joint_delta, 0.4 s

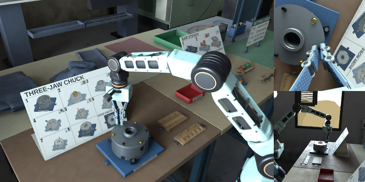R joints -24 38 -24 74 16 72 67, 601 93 126, 0 1 -100, 92 39 0, 8. Torso joints 323. Camera 69 690 805, 50 -67 -55, -79 -61 3

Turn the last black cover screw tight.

R438522392500572515997492
